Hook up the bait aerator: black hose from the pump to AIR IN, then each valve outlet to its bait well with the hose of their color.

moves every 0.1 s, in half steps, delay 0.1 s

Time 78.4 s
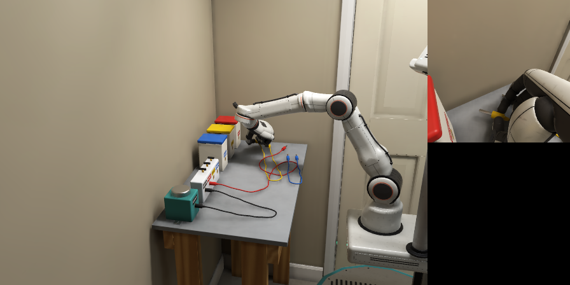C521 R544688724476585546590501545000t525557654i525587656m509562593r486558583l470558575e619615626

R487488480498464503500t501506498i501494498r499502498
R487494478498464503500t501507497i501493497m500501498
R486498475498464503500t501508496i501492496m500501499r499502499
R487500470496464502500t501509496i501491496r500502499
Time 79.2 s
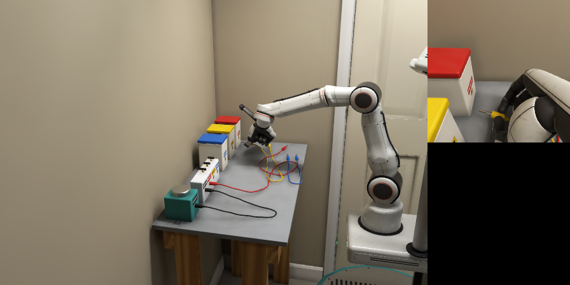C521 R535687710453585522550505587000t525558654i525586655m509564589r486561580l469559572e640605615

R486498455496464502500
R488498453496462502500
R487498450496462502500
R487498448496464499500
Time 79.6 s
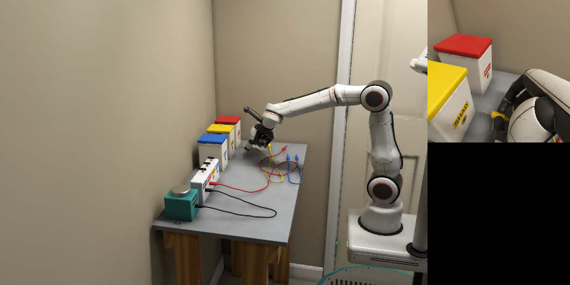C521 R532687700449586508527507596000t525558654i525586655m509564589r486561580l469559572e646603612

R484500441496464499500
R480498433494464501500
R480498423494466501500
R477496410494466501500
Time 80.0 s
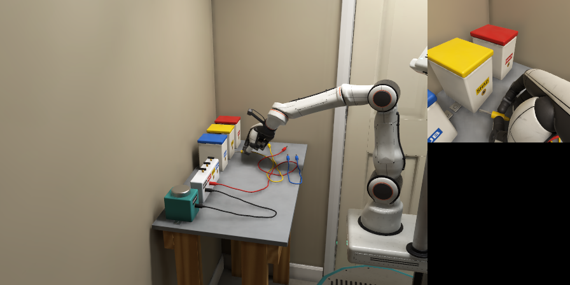C521 R528687685449586492501510600000t525558654i525586655m509564589r486561580l469559572e651602609

R476496402494472501500
R477496400493478500500
R478496399491486498500
R480494400491494498500
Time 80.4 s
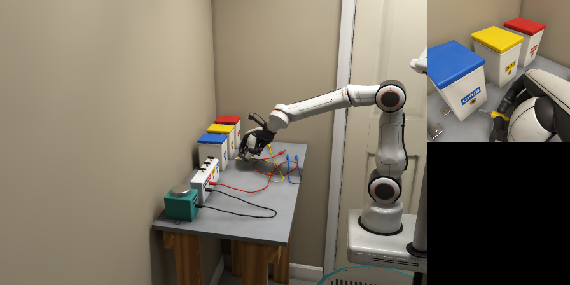C521 R523686663452585480482513598000t525558654i525586655m509564589r486561580l469559572e656602606

R482492397491504498500
R482492397490512497500
R483492400488520499500
R483494402488526499500
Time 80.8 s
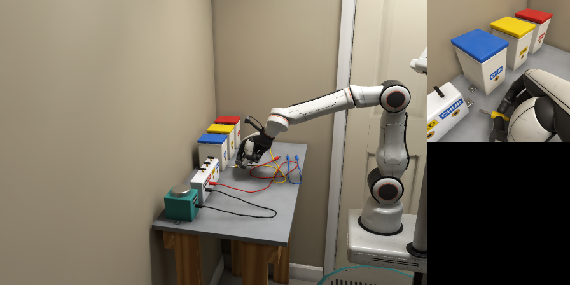C521 R517684638451584478490519598000t525558654i525586655m509564589r486561580l469559572e657602604

R480498410488532499500
R476500422488534499500
R475506439488534499500
R475508454489532502500
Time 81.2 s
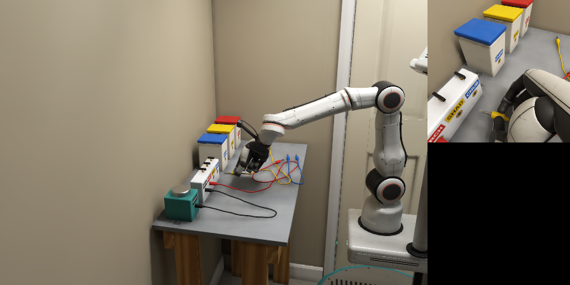C521 R513684622447583484511526596000t525558654i525586655m509564589r486561580l469559572e651602604

R480508467492526501500
R486506479494518501500
R492502491
R498500499497502500500
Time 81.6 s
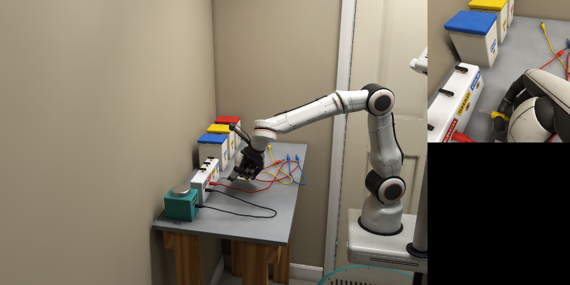C521 R508686616443582490528530591000t525558654i525586655m509564589r486561580l469559572e641604602

Rt501507497
Rt501504499i501495498r499501499
Rt501502499i501496498
hold
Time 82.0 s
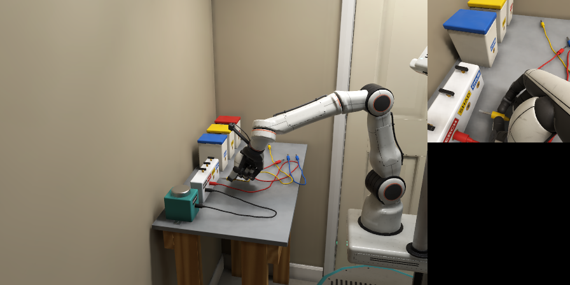C521 R508686616443582489528531591000t525557654i525586656m509564589r486561579l469559572e641604602

hold
R502498504
hold
hold
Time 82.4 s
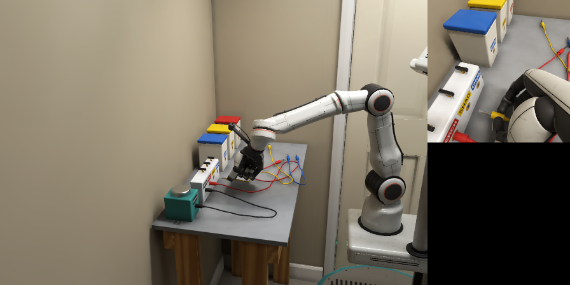C521 R508686617443582489528531591000t525557654i526586655m509564589r485561579l469559572e641604602

hold
R495496504
R488496506
R485496506500498500500
R485496506
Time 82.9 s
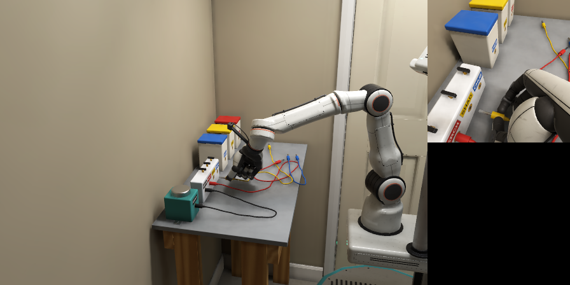C521 R507686617444582489528531591000t525557654i526586655m509564589r485561579l469559572e639604602

R485496506
R484498505
R485498504
R489498504
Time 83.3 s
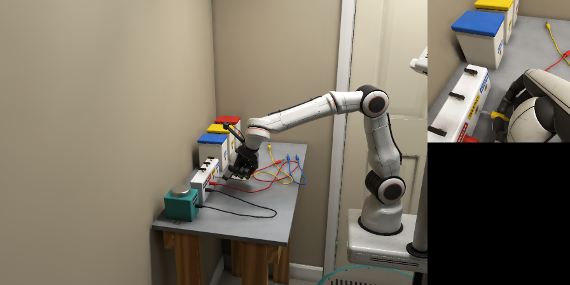C521 R503685618444582489527531591000t525557654i526586655m509564589r485561579l469559572e635605602

R495498504
hold
hold
hold
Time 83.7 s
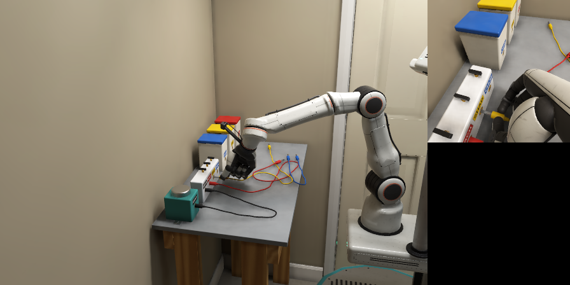C521 R501686619444582489527531591000t525557654i526586655m509564589r485561579l469559572e634606602

R502498501t501508496i501493497m500500502r500499501l501500501
R499498502t502513494i502489495
R496498502t502514493i502488494m500500501
R496498502i502487494m500500499r500501499
R493496502
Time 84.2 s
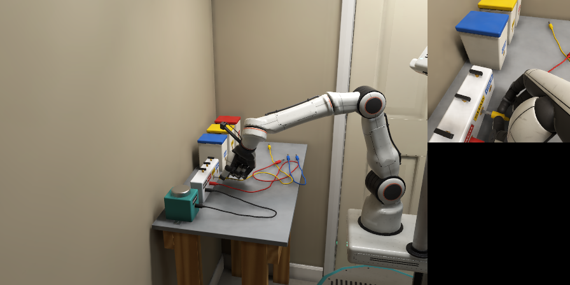C521 R501686619444582489527531591000t525558654i525586655m509564591r485560581l469559573e634606602

R492496504500502500500t502512494l500500499
R490498503t502514493i503486493
R488498503502502501500t503517491i503483491
R485498504t504520489i504480489
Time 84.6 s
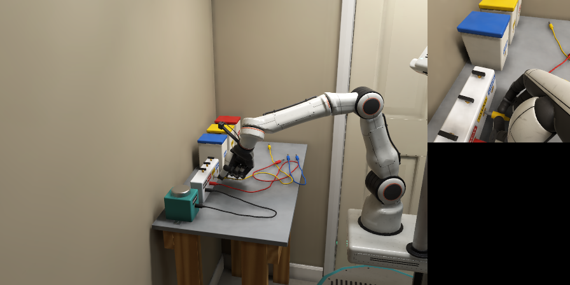C521 R499686619444582490529531591000t524558654i525586655m509564590r486561580l469559572e631607601

R485498504t505523487i505477487
R485496504499502502500t505525484i506474484
R479496504t506528482i506472482
R476496505
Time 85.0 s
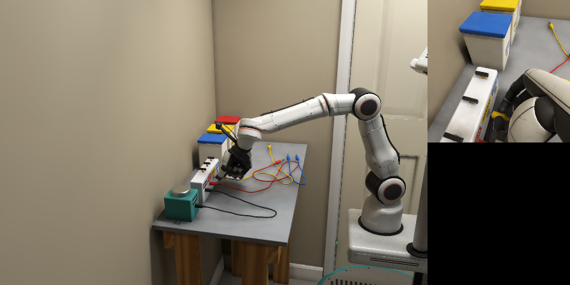C521 R497686620443582491530531590000t524559654i525586655m509564590r486561580l469559572e629607601

R476496505t507528481i506472483
R478496506
R481496506
R482496504
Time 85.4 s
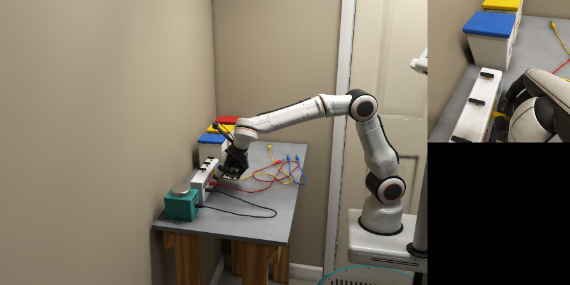C521 R494686621443582491531531590000t522559653i525587655m509564590r486561580l469559572e626608601

hold
hold
R494496501500498500500t504515492i503484493
R503498500500500500500t501500500i500499500
R503498500t500499500i500501500
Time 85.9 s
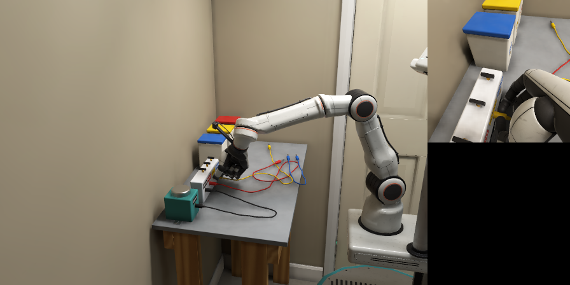C521 R494686621443582491531532590000t521559653i525587656m509564590r486561580l469559572e626608601

R503498500t500498500i500502500
R503500500t500498500i500502500
R507498500t500497500i500502500
R522482504503508500500t501486501i499508500m500499506r500497504l501498504
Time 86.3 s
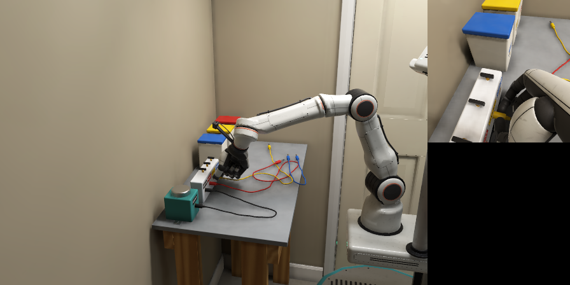C521 R494686621443582491531531590000t522557653i525590656m509564590r486561580l469559572e627608601

R539466512504516498500t502486501m500499508r500496505
R556462532504524498500t502489501i499504500m500500508r500497509l501498508
R567470555507530498500t501495500i500498500m500500508r500499507l501499506
R566482572508532496500t501498500i500496500m500499507r500500506
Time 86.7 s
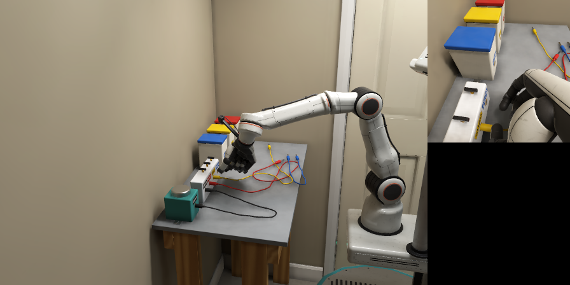C521 R505679628443582504546528584016t524542654i524596656m509563600r486557589l469556580e633606602

R563492579506534495500m500499506l500500502
R559500584506534495500r500500503l500500502
R557502585508532493500r500500503l500500502
R555504583506532492500l501500502
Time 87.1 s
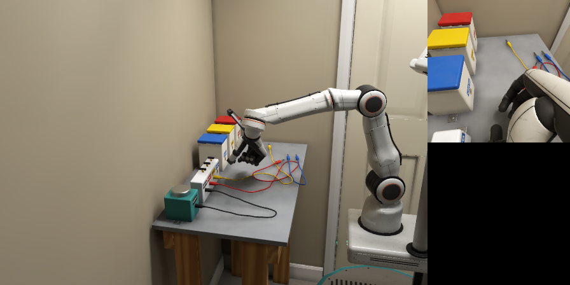C521 R517678644448583518563523574015t524541654i524593656m509562605r486557592l469556582e635605603

R554506585506532492500
R554506585508532493500l501499501
R555506586506532495500t500499500
R555504586505532494500
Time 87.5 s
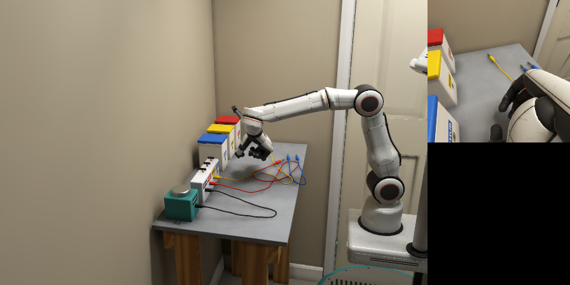C521 R529679663457584533579518558015t524541654i524593656m509562605r486557594l470556584e634606606

R555504586504532491500
R554504585504532491500
R554504585506532492500
R554506585505532494500
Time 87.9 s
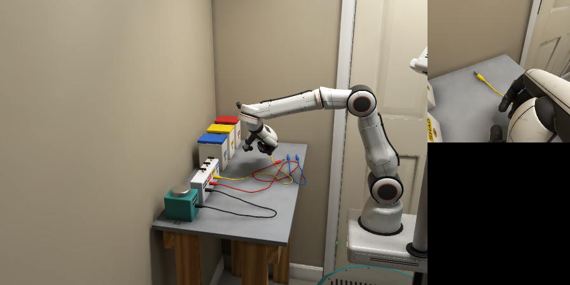C521 R542680682471585543591512538016t524541654i524593656m509562605r486557594l470555584e631607611

R553506587503532492500
R553510587504532491500
R551514583504532491500
R547520578502532491500
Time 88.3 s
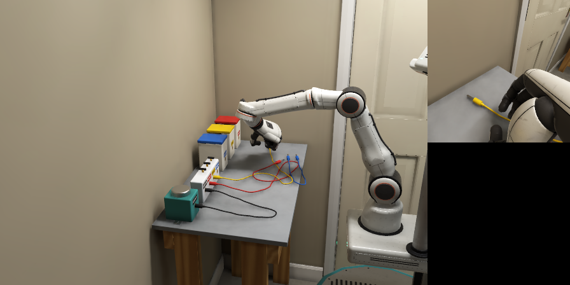C521 R554683702487586550599506516016t524541654i524593656m509562605r486557594l470555584e625610618

R540526567502532491500
R525530546502526494500
R512528527504518495500
R506514509502508497500
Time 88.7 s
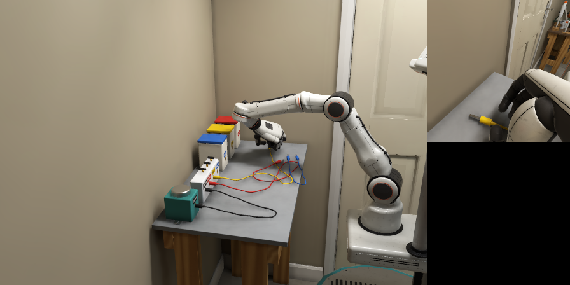C521 R562689714502586551600501494016t524541654i524593656m509562605r486557594l470555584e617617627

R502504501
hold
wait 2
R503498500
R504502508t500505500i500496500
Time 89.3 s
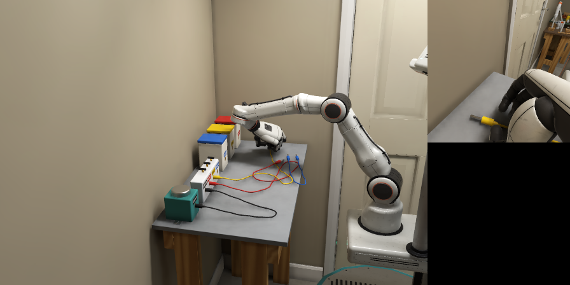C521 R562690715504586552600500493016t524541654i524593656m509562605r486557594l470555584e615618629

R503510522499498502500
R504520528i500495500
R504524518500498500500i500495500
R502520507t500501500
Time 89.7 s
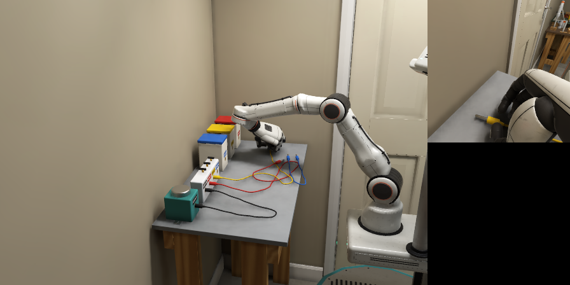C521 R563693719503586551600500493009t524545654i525589656m509562605r486557594l470555584e614620631

R502508501t500502500i501495500
Rt500503500i501495500
R501500498t500503500i501495500
Rt500504500i500495500
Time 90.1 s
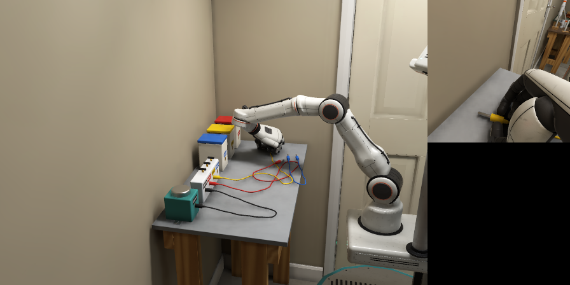C521 R563696720503586551600500494003t524548654i526583657m509562605r486557594l470555584e614620632

Ri500495500
Rt500500499i500499499
R503498500t501504498i501495497m500500497r500500497l500501498
Rt501508496i502492495m500499495r500500496l501500496
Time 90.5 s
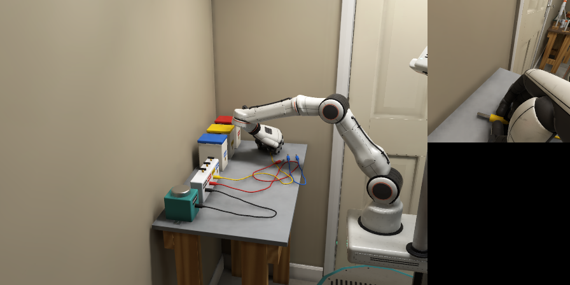C521 R563696720503586551600500494001t524549655i526580657m509562605r486557594l470555584e614620632

Rt501510496i502491495r500500496l501501496
Rt501511496i502490495m500500495r500500496l501501496
Rm500500495r500500496l501501496
Rr500501496
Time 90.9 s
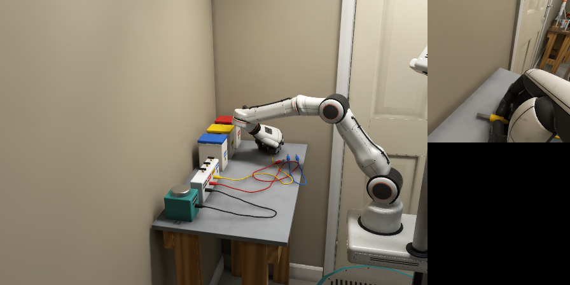C521 R563696720503586551600500494000t524551654i527579656m509562599r486557588l470557579e614620632

Rm500500496r500501496l500501497
R501498498m500500496r500501496l500501497
hold
R501498496m500501496r499501496l500501497
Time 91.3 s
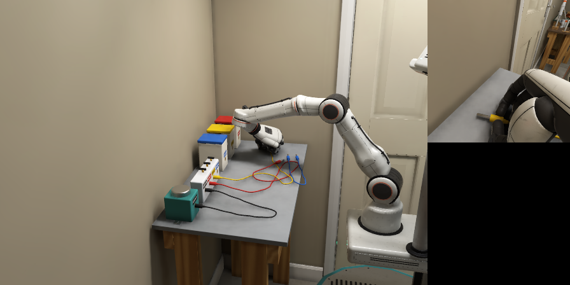C521 R563696720503586551600500494000t524551654i527579656m509562594r486558584l470558575e614620632

hold
R501498498
Rm500502499r500502499l500501499
hold
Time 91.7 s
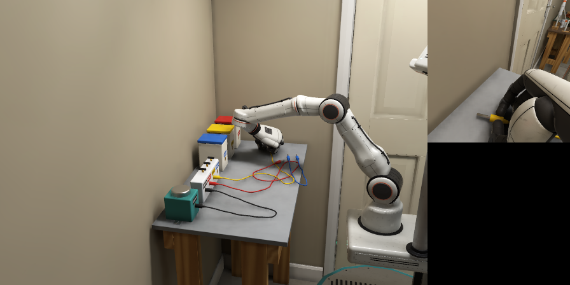C521 R563696720503586551600500494000t524551654i527579656m510563590r486558580l469559573e614620631

hold
R494478501500490500500t502510495r499502499
R486460502500480503500
R480454500500470503500
